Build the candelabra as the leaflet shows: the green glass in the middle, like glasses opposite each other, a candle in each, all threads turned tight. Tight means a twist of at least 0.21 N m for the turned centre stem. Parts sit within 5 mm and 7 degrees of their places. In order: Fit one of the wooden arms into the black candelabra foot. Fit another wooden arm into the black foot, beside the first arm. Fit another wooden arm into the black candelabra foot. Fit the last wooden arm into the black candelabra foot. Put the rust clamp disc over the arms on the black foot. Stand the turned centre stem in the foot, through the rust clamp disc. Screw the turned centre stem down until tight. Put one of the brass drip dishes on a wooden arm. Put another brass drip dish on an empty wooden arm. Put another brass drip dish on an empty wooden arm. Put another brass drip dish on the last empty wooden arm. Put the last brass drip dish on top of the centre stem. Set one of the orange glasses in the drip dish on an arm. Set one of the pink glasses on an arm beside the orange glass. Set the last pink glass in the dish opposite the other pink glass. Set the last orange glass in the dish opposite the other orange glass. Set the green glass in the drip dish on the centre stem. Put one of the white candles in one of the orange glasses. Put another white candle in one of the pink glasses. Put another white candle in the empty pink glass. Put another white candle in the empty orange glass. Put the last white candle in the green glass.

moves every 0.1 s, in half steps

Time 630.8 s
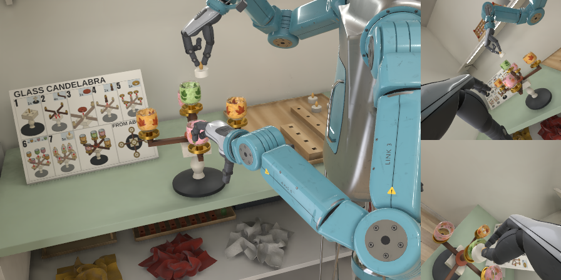C527 R484600566500600500402500479000t515536624i516555626m507544566e545595618 L493631492468583546547556432096t515512623i521394624m504394625e561620396

R481514394498476501500e452500450
R487530397498474501500
R491544407498474501500
R497552427498478501500
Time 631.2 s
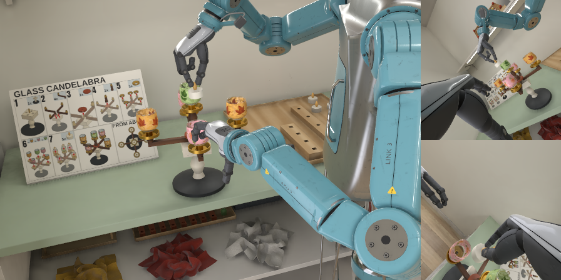C527 R481608544500600500408500461000t515536624i516555626m507544566e537598607 L493631492468583547547556432096t515512623i521394624m504394625e561620396

R499554449498482501500
R501552471500488500500
R501544487500494500500
R500524496
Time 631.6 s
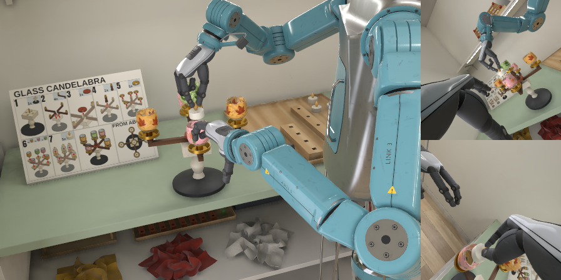C527 R481618539500600500411500454000t515536624i516555626m507544566e538603604 L493631492468583547547556432096t515512623i521394624m504394625e561620396

hold
hold
hold
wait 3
R499514498
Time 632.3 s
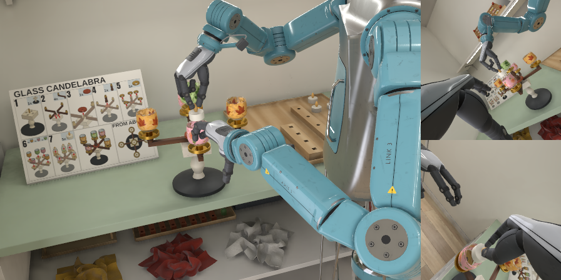C527 R481618539500600500411500454000t515536624i516555626m507544566e538604604 L493631492468583547547556432096t515512623i521394624m504394625e561620396

R501528497
R501540497
R500548500
R498548501
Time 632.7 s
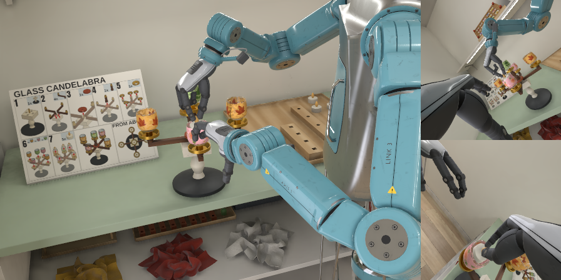C527 R481627538500600500411500454000t515536624i516555626m507544566e541607604 L493631492468583547547556432096t515512623i521394624m504394625e561620396

R500540500
R500528500
R500516500
R500508500
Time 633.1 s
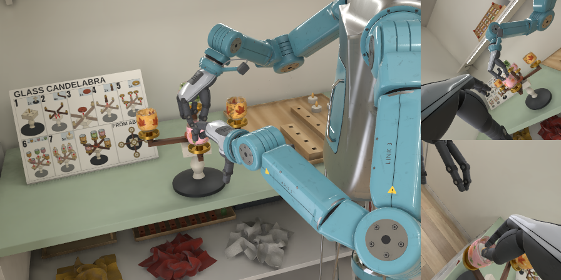C527 R481633538500600500411500454000t515536624i516555626m507544566e544610604 L493631492468583547547556432096t515512623i521394624m504394625e561620396

hold
hold
hold
R500496500t500503499i500497499
R500490500t500499500i500499500
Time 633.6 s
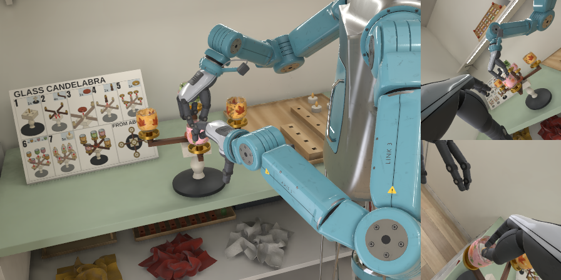C527 R481633538500600500411500454000t515536624i516555626m507544566e544610604 L493631492468583547547556432096t515512623i521394624m504394625e561620396

R500474500i500501500
R500456500t500499500i500502500
R501430506t500498500i500503500
R504412514t500497500i499503500
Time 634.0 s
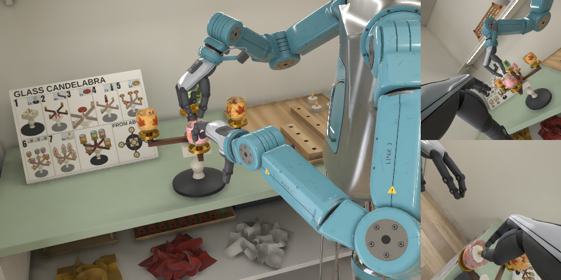C527 R481623539500600500411500454001t515534624i516557626m507544566e541606604 L493631492468583547547556432096t515512623i521394624m504394625e561620396

R507404531t500494500i499508500m500499503
R513406546t500497500m500500505
R518414562m500500505
R522424573i500501500m500500504
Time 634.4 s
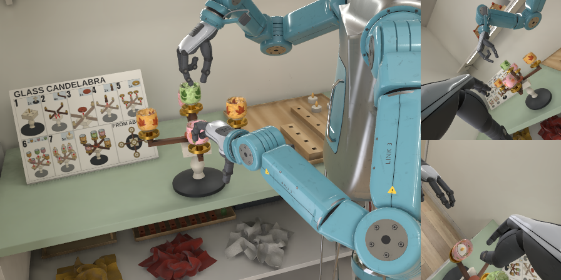C527 R484603548499600500411499454008t515530624i515564626m507544571e538597609 L493631492468583547547556432096t515512623i521394624m504394625e561620396

R528434582
R531444587m500500502
R534454592
R538464594502500499500e562464565
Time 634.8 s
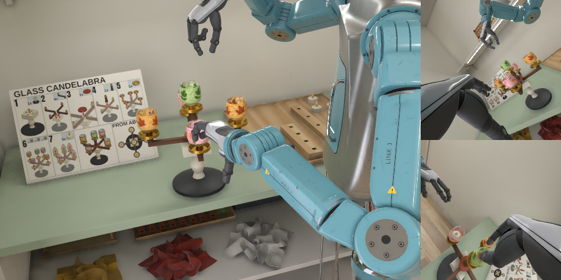C527 R491590567499600499411499454008t515530624i515564626m507543574e546590621 L493631492468583547547556432096t515512623i521394624m504394625e561620396

R542472597e580460570
R544478597e589468562
R547486598
R547494598499502498500
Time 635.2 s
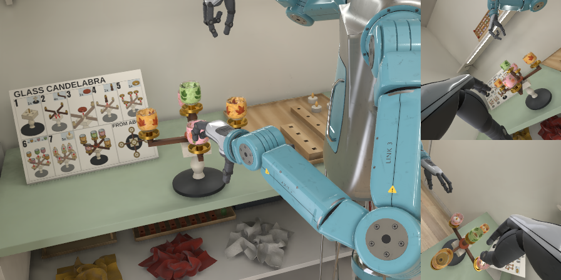C527 R499586585499600500411499454008t515530624i515564626m507543574e565583635 L493631492468583547547556432096t515512623i521394624m504394625e561619396

R546500592499516498500
R545502583500530500500e601468526
R540504567502536499500e582480515
R532506555502536499500e552506503
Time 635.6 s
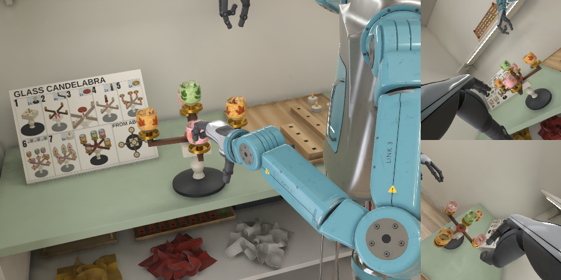C527 R510586606500600499404500471008t515530624i515564626m507543574e586577641 L493631492468583547547556432096t515512623i521394624m504394625e561619396

R530508552502538499500
R531512554500538500500
R533512553500538500500
R535514551501540497500e520536490
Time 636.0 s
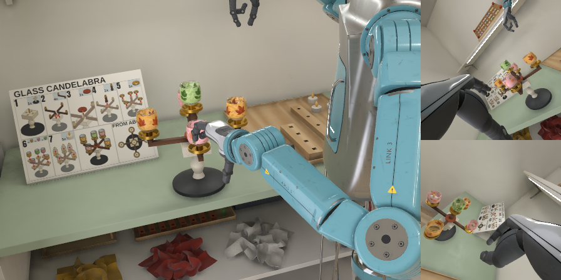C527 R517588617499600499400499499008t515530624i515564626m507543574e591587638 L493631492468583547547556432096t515512623i521394624m504394625e561619396

R535514551501540497500e531522493
R534516550502538499500e541516493
R534516550502538499500e541510493
R533518548500538500500e535512492
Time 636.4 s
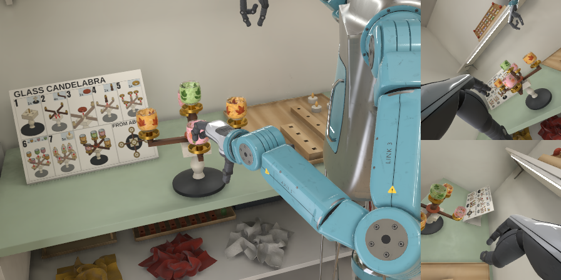C527 R524591628500600500404500528008t515530624i515564626m507543574e599591637 L493631492468583547547556432096t515512623i521394624m504394625e561619396

R533520548500538500500e537512491
R534522547501538497500e537508491
R535522544501536497500e539506490
R535522544500536500500e538506488
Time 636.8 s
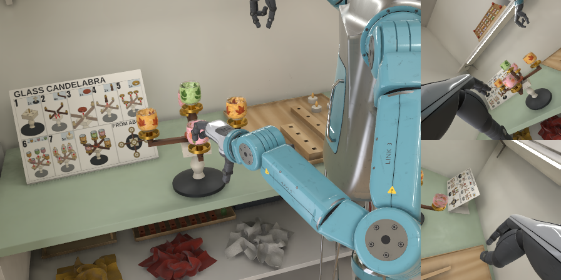C527 R532596639501600499415501553008t515530624i515564626m507543574e607594635 L493631492468583547547556432096t515512623i521394624m504394625e561620396

R533524545500538500500e538506488
R533526545502538499500e528510487
R535528544502538499500e526512486
R535528542500538500500e532504487
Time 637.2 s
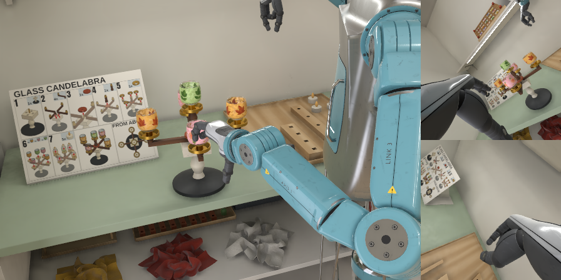C527 R539601649500600499434501575008t515530624i515564626m507543574e614596632 L493631492468583547547556432096t515512623i521394624m504394625e561620396

R534530540500538500500e530502488
R534530540502538499500
R534532540502538499500
R534532540500538500500
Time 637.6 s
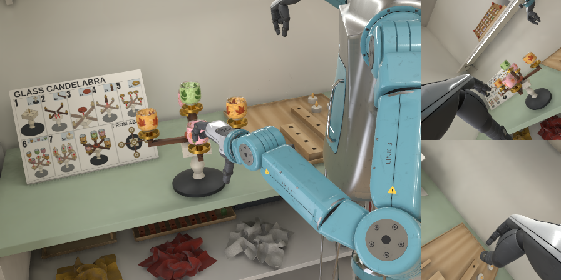C527 R547608657500600500458501591008t515530624i515564626m507543574e619598629 L493631492468583547547556432096t515512623i521394624m504394625e561620396

R533534538500538500500
R533536538502536499500
R534538535502536499500
R534538535500538500500
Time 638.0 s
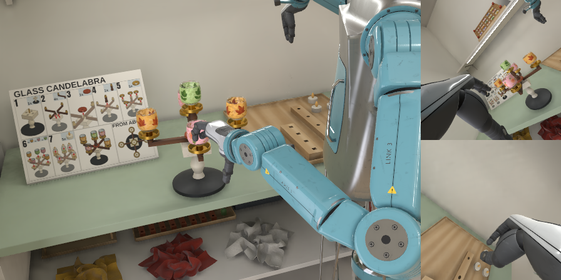C527 R554615666500600500485500599008t515530624i515564626m507543574e621601626 L493631492468583547547556432096t515512623i521394624m504394625e561620396

R533538534500538500500e507506493
R532540532500538500500e506504494
R532542532500538500500
R532542532502538499500
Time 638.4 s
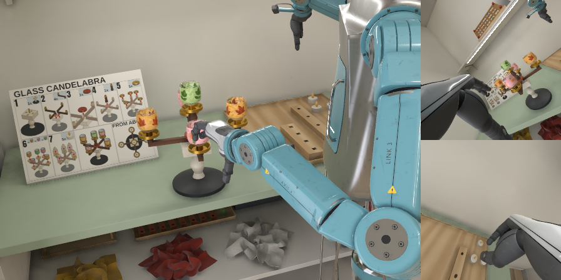C527 R562624673500600499514501599008t515530624i515564626m507543574e622602624 L493631492468583547547556432096t515512623i521394624m504394625e561619396

R531544530502536499500
R530546529500536500500
R529546527500538500500
R528546525500538500500
